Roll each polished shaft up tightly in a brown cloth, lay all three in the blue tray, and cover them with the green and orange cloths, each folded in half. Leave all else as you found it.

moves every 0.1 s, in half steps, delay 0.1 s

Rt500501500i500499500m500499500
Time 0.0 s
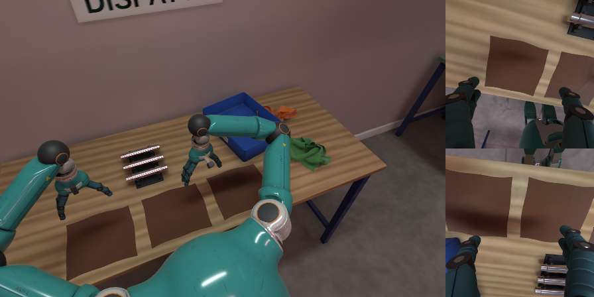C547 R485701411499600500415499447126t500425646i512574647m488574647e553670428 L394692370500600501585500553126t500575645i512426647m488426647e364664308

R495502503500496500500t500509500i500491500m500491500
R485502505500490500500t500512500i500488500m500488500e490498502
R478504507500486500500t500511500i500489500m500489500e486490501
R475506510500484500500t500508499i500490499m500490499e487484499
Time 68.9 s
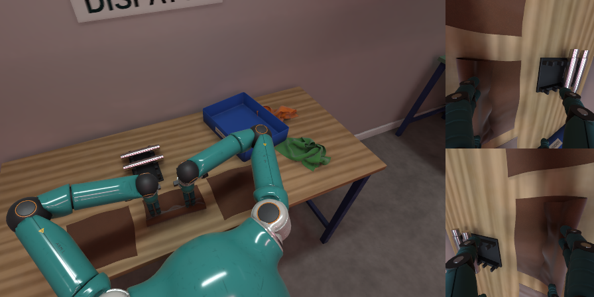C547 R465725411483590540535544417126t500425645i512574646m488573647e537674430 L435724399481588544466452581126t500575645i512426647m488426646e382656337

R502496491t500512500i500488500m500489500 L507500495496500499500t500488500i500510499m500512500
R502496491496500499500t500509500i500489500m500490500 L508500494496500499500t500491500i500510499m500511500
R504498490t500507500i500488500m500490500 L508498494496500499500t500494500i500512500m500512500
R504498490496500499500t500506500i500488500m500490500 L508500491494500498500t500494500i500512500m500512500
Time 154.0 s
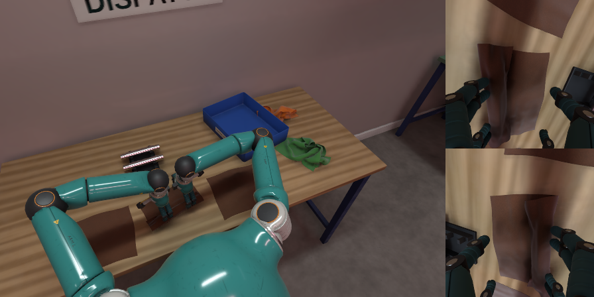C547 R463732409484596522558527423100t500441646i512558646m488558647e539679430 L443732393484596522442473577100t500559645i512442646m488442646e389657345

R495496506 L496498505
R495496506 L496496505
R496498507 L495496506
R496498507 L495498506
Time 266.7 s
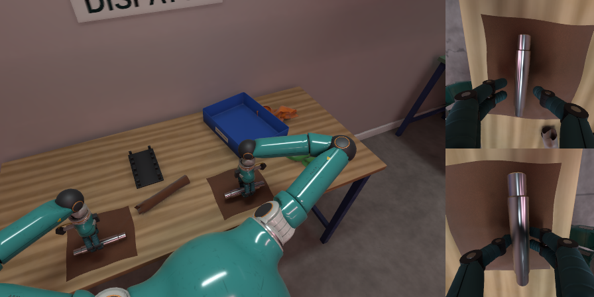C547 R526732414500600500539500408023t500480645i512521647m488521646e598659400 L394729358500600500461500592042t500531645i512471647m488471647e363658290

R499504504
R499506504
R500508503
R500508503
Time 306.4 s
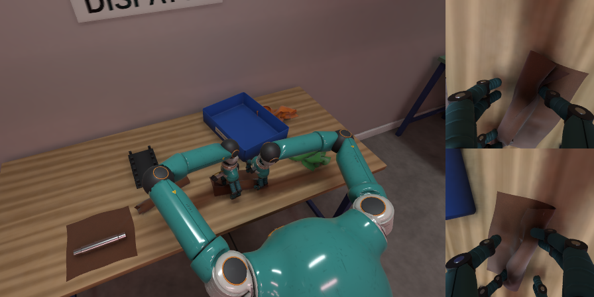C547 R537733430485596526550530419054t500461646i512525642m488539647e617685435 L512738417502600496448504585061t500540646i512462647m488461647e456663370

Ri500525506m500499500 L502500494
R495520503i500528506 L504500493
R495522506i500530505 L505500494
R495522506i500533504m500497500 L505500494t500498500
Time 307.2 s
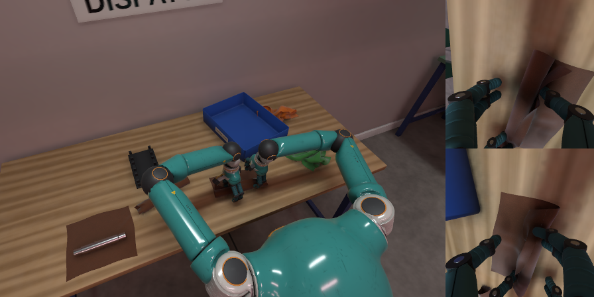C547 R535732432485596525550529419060t500461646i512529646m488545647e616684435 L514738413503600496448505585061t500540645i512462647m488461647e456662369

R497530503i500537500m500488500 L501502498
Ri500538500m500486500
Ri500539499m500485500 Lt500497500
Ri500541498m500483499
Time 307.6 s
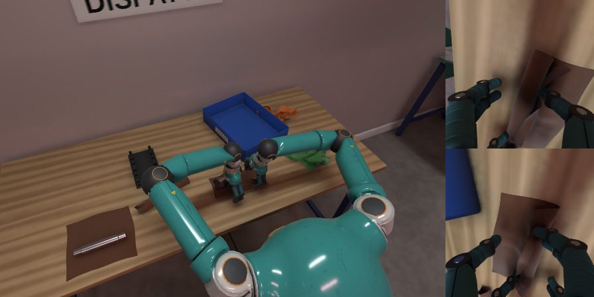C547 R535732432485596525551529419060t500461646i512530646m488545647e616684435 L514738413503600496448505585061t500540645i512462647m488461647e456662369

Ri500542498m500482499
Ri500542498m500481499 L499500502
Ri500543497m500479499
Ri500544497m500478499 Lt500497501
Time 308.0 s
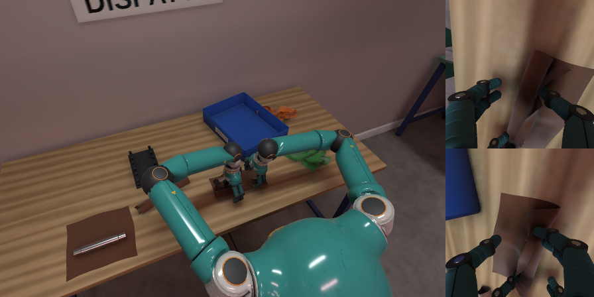C547 R535732432485596524551528419060t500461646i512530645m488545646e616684435 L514738413503600496448505585060t500539645i512462647m488461647e456662369

Ri500545496m500477498
Ri500546496m500475498
Ri500547495m500474497
Ri500547495m500473497
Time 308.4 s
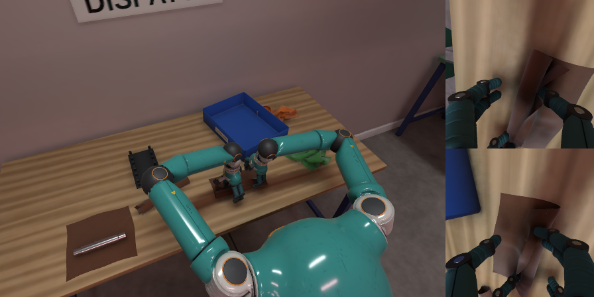C547 R535732432485596524551528419060t500461646i512531645m488545646e616684435 L514738413503600496448505585059t500538646i512462647m488461647e456662369

Ri500548495m500472497 L499502502
Ri500548495m500471497 Lt500498499
Ri500549494m500470496
Rm500468496
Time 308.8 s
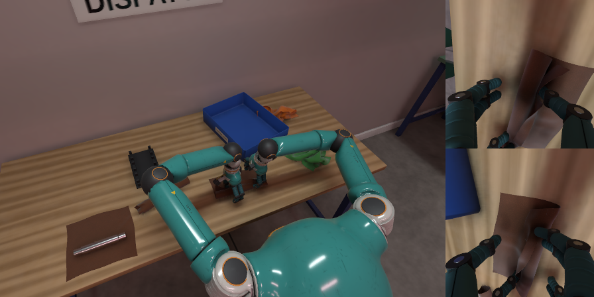C547 R535732432485596524551528419061t500461646i512532644m488545646e616684435 L514738413503600496448505585059t500538645i512462647m488461647e456662369

Rm500467495
Ri500549494m500466495 Lt500499500
R499530504m500465495
Rm500465494
Ri500498501 Lt500500499
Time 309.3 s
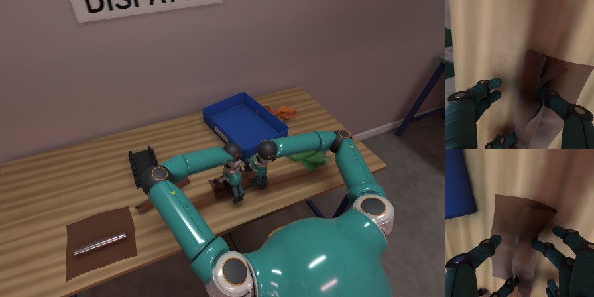C547 R535736433486596524550528418067t500461646i512575641m488515643e616686435 L514739413503600496448505585059t500538645i512462647m488461647e456662369

R500498500i500469506m500513503 Lt500501500
Ri500464506m500522505
Ri500475502m500524505
Rm500516502
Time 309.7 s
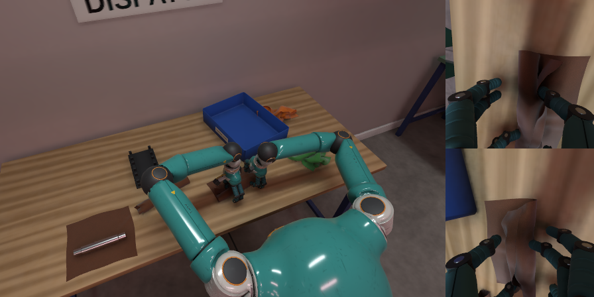C547 R535736433485595526550530418059t500461646i512543647m488530646e616686435 L514738413503600496448505585060t500539645i512462647m488461647e456662369

hold
Ri500498500
hold
R501498498
R503496497
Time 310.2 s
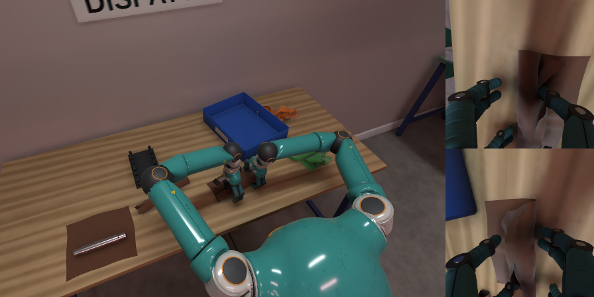C547 R535735433485595526550530418061t500460646i512539646m488538647e616686435 L514738413503600496448505585060t500539645i512462647m488461647e456662369

R502494494e502488501
R504492493
R504490493
R504490493
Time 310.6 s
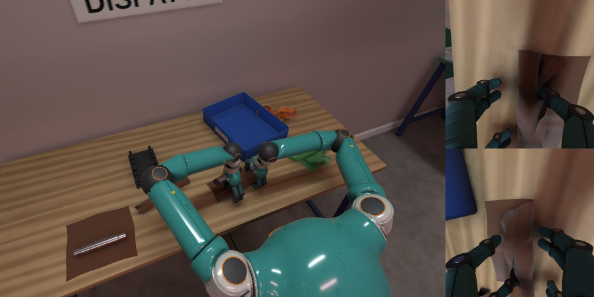C547 R536734431485595526550530419061t500460646i512539646m488538647e617684435 L514738413503600496448505585060t500539645i512462647m488461647e456662369

R502492494
R503494497
R501498498
hold
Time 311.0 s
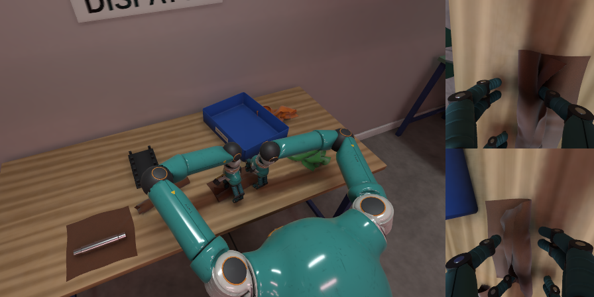C547 R536732430485595526550530419061t500460646i512539646m488538647e617683435 L514738413503600496448505585060t500539645i512462647m488461647e456662369

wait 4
R500502500
hold
hold
hold
R499498502t500508500i500492500m500492500 L499498502502500501500t500492500i500509500m500508500
R499494502t500512500i500488500m500488500 L497496503505500504500t500488500i500512500m500512500
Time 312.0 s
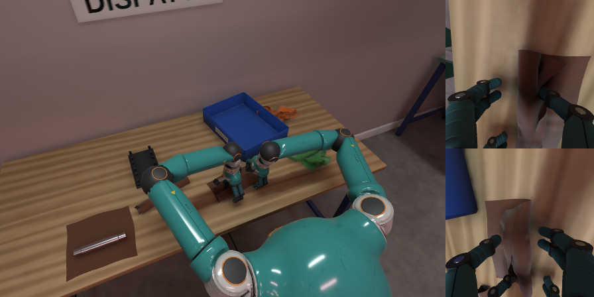C547 R536732430485595526550530418058t500462646i512537646m488537647e617683435 L514738413502600496448504585058t500538646i512463647m488463647e456662369

R500492503t500512500i500488500m500488500 L497496503507500504500t500488500i500512500m500512500
R500492503502500501500t500501500i500499500m500499500 L498494506509500505500t500498500i500502500m500501500
R499492504t500505499i500497500m500496499 L498492506510500506500t500495499i500505499m500504499
R499492504502500501500t500504500i500497500m500496500 L499488504510500506500t500499500i500502500m500501500
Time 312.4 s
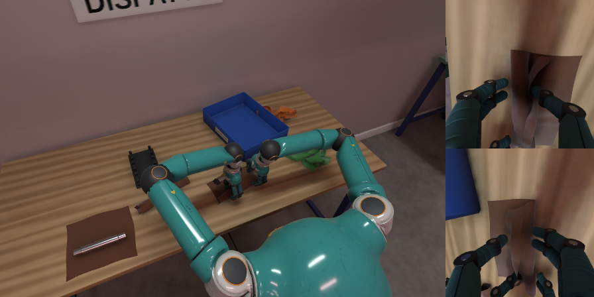C547 R536730431484595526550531419041t500470646i512529647m488528647e617682435 L513737414498600503448497585040t500529646i512473647m488471647e456660369

R499492504i500495500 L499484504510500506500t500495499i500505499m500505499
R499492504502500501500t500501500i500499500m500500501 L500480506512500508500t500498500i500502500m500503500e510474498
R499494504t500504499i500497499m500497499 L502480507513500509500t500498500i500502500m500501500
R500498503503500503500t500501500i500498500m500499500 L503480508515500508500t500495499i500504499m500503499
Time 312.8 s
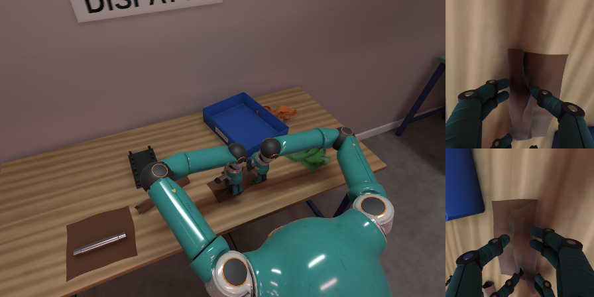C547 R536728432483595527549532419033t500475645i512525646m488524647e617681435 L513733416493599512449486585032t500525645i512477646m488475646e457655368

R500502503504500501500t500503499m500497499 L503488508512500508500t500499500i500501500m500501500
R499500504504500501500t500506499i500496500m500495499 L503490508512500508500t500497499i500503499m500503499
R499500504503500503500t500499500i500499500m500500501 L503494508512500508500t500500501i500500501m500499500
R502502504503500503500m500501501 L502496510515500508500t500501501i500499501m500501501
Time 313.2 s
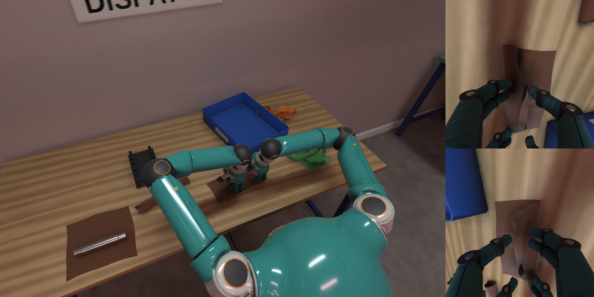C547 R536729433482594529549535420025t500479645i512522646m488521646e618681435 L514731418488597520450477583028t500523645i512479646m488477646e459653368

R502502504503500503500 L504496511512500508500m500500501
R500502503503500503500m500501500 L505498510510500506500
R500502503504500501500 L502500510510500506500i500499500
R502502501 L503500508510500506500
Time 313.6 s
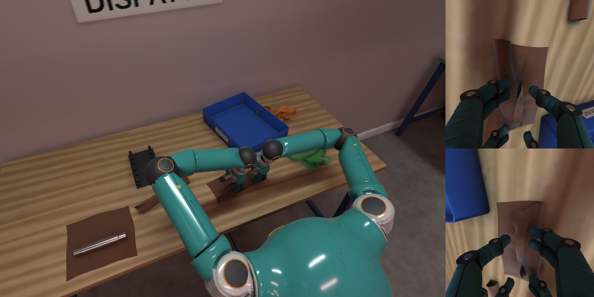C547 R536729434480593532548538421030t500476645i512522646m488523647e619682435 L514730420482594529451466580029t500524646i512478647m488477647e461652370

R502500501502500501500 L502500507509500505500
R502500501 L502500507505500504500
R500502500502500501500 L502500504503500503500
hold
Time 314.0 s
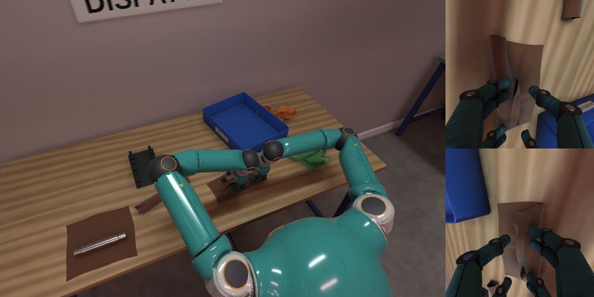C547 R536729434480592533548539421030t500476645i512522646m488523647e619682435 L515730422480592533452461579029t500524646i512477647m488477647e463652371

R499500502
hold
hold
R500504500502500501500 L499502502
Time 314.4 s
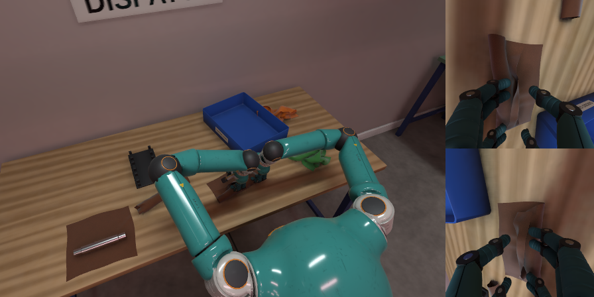C547 R536729434480592533548539421030t500476645i512522646m488523647e619682435 L515730422480592534452461579029t500524646i512477647m488477647e463652371

R499506502 L496504505502500501500
R499508504502500501500 L495504506
R496506507503500503500 L495504509503500503500
R495504509504500501500 L494504510504500501500
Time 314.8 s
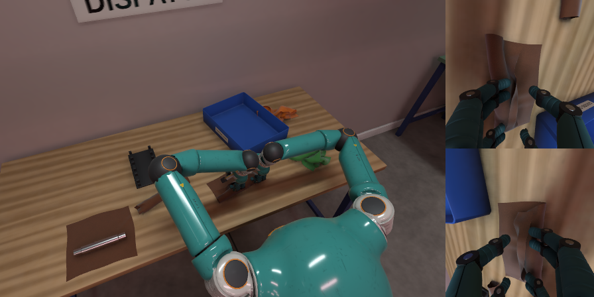C547 R535730435478591535547541422030t500476645i512522646m488523647e620683435 L514731423479591535453459578029t500524646i512477647m488477647e463652371

R494502510504500501500 L494506510504500501500
R492504512 L494506510503500503500
R492506512502500501500 L494506510
R492508512m500501500 L494508510
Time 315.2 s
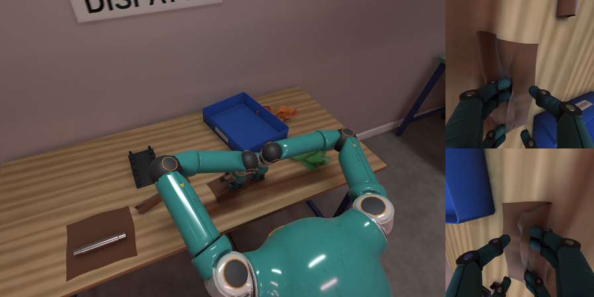C547 R534731437478590537547543423029t500476645i512522646m488522646e619683435 L513732425477590537454457577029t500524646i512477647m488477647e463653371

R492512512 L494510510
R492514512m500504501 L494512510
R495516512m500506502 L494512510
R495520512i500502501m500508502 L494514510
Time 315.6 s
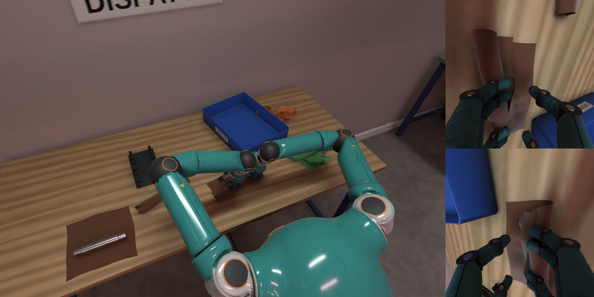C547 R532732440477590537547544423026t500476645i512520645m488517644e618684435 L511733427477590537453457577027t500524646i512478647m488480646e463655372

R494522513m500510503 L495516512m500497501
R495524514i500505502m500512504 L495516512i500497500m500495501
R494524516i500508503m500514505 L494516513m500494502
R494526516i500509503m500516505 L494518513i500495501m500492502
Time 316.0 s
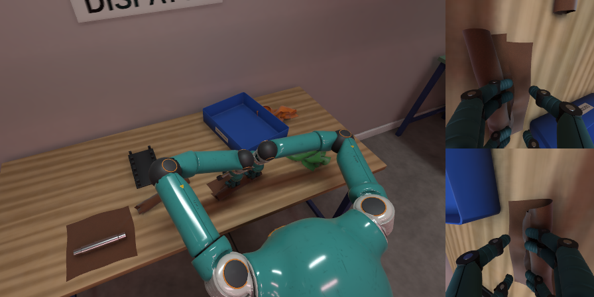C547 R530733442477590537546544423023t500476645i512517644m488515643e617685435 L510734430478590537453457577025t500524646i512480646m488482645e462656372

R497526516i500511504m500518505 L494518513i500494501m500491502
R498526514i500513504m500520505 L494518513i500494501m500490502e506502505
R498524514i500514504m500522505 L494514513i500494501m500489502e503500503
R500524516498500496500i500515504m500523505 L495512512500500500500m500488502
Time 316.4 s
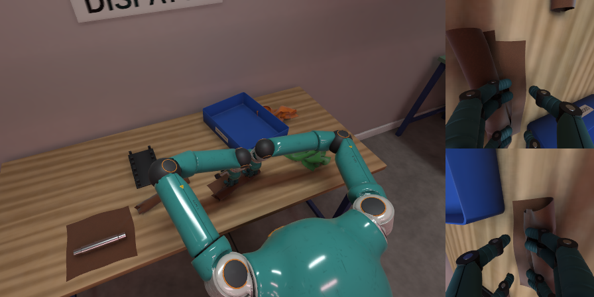C547 R528733444477590537546544423024t500476645i512517645m488516645e616685435 L508735432478591536453458578027t500524646i512478646m488482646e462656372

R501522514498500496500i500515504m500523505 L496508510498498499500i500496501m500488502
R501524511498500496500i500514503m500521504 L496506510m500489502
R503524508m500520503 L498502509499500502500i500501500
R506524505 Li500503500
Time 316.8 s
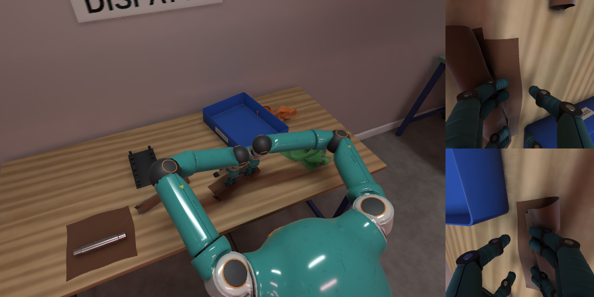C547 R527733447478591535547541422031t500476645i512524647m488524648e614685435 L507736434479591535452459578033t500524646i512474647m488474647e462657372

R506524502501500498500 Lm500495501
Lm500497501
Rm500515501 Lm500498501
Ri500508501 Lm500499500
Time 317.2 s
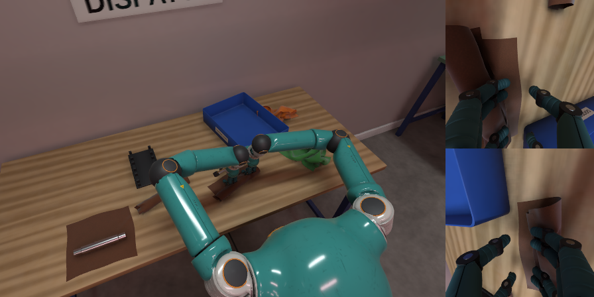C547 R527733447478591535547541422033t500476645i512525647m488525648e614685435 L507736434479591535453459578032t500524646i512476647m488472648e462657373

Ri500507501m500514501 Lm500500499
Ri500506501m500513501 Lm500501499
Ri500505501m500512501 Lm500501500
Rt500498500i500506501m500514501 Lt500501500m500500499
R506516500t500490501i500516500m500523500 L500496503t500509500i500491500m500491500
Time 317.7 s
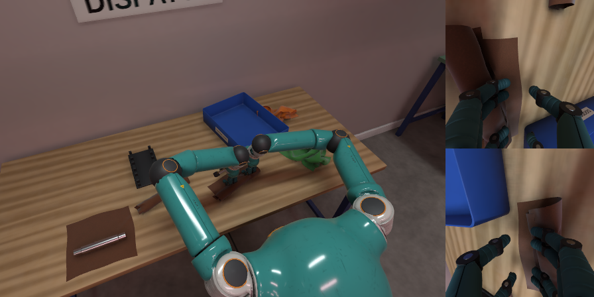C547 R527733447478591534547541422033t500476645i512526647m488526647e614685435 L507736434479591535453459578031t500524646i512477647m488475647e462657373

R506506500t500482500i500527498m500534497 L500486503t500518500i500483500m500480499
R506496500t500483500i500529497m500536496 L500476503t500518500i500482500m500475499
R504484498i500521497m500531495 L499472502m500478498
R501478498500500500500i500500499m500521496 L498474499497500497500m500490499
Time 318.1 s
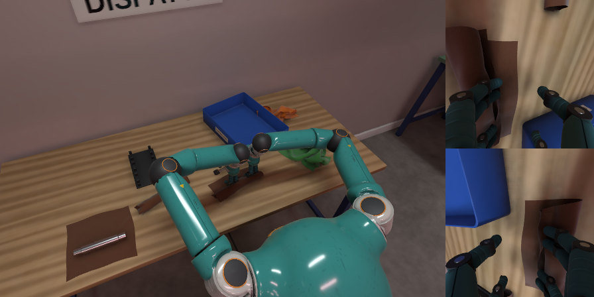C547 R528730447479592534547540422079t500458645i512553645m488556645e614683435 L507732435478591535453459578068t500542646i512460647m488453646e462655372

R500480497495500496500t500498500i500491501m500509498 L500480497491500495500m500502500
R501486496490500494500m500488502 L501486493488500492500m500507501
R502490491487500491500i500493501m500480503 L503490487485500490500t500501500m500507501
R505494486485500490500m500481503 L503492481484500491500
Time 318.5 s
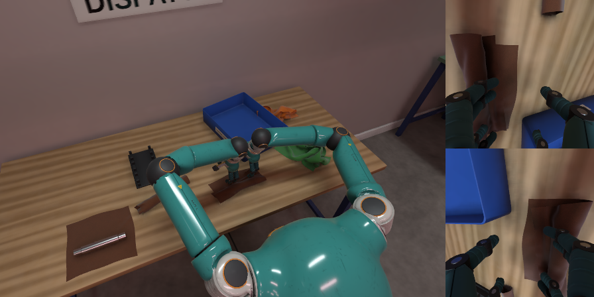C547 R528727446482594529548534420079t500457645i512545646m488559644e613682435 L507728433482594529451466580070t500543646i512458647m488454646e461654371

R509496481484500491500m500488502 L504494474484500491500
R509496478484500491500 L505496470487500491500
R510496477487500491500 L505496470487500491500
R509498478490500494500 L505498473488500492500
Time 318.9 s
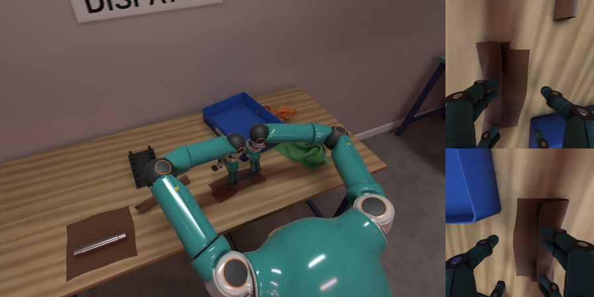C547 R530726442489598518551521416070t500456645i512543647m488543647e610680435 L508727427489598519449478583070t500544646i512458647m488457647e459654369

R507500483491500495500 L506500478491500495500
R505502488 L505502486494500498500
R502502494497500497500
hold
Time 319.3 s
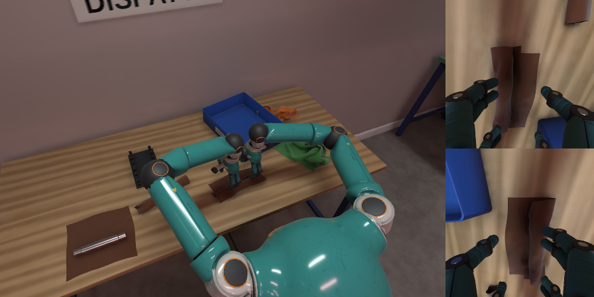C547 R531726438492599513551515416070t500456645i512543647m488543647e609680435 L509727423492599513449485584070t500544646i512458647m488457647e458654368

hold
R502502494498500499500 L504502495498500499500
R506502487496500499500 L508502488495500496500
R509504481493500496500 L510504485493500496500e504498501
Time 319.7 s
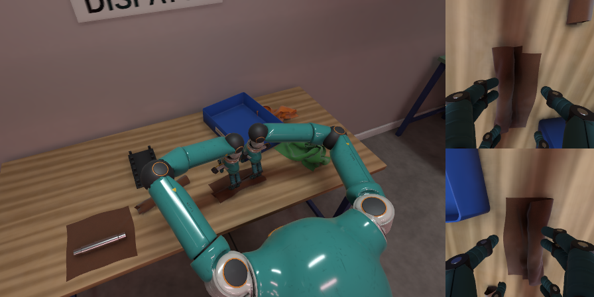C547 R532726437493599512551514415070t500456645i512543647m488543647e610680435 L510727422493599511448487585070t500544646i512458647m488457647e457654368

R510506480491500495500 L512506484493500496500e506496502
R511510478491500495500 L513508482491502495500
R513512477491500495500 L513510482490500494500
R510512480490500494500 L512512484490500494500
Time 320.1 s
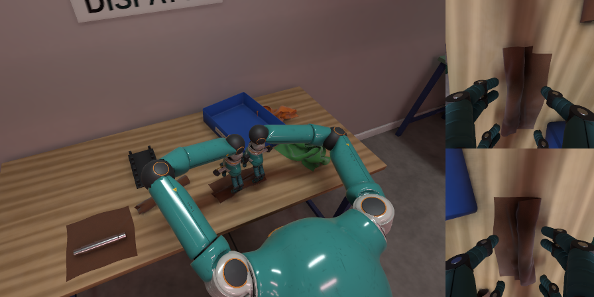C547 R534728432496600505552506415070t500456645i512543647m488543647e610682435 L513728418497600505448494585070t500544646i512458647m488457647e458655368

R507516483490500494500 L510516485490500494500
R506518487490500494500 L508518488490500494500
R506520490490500494500 L505520494490500494500
R504522493490500494500 L504522495490500494500
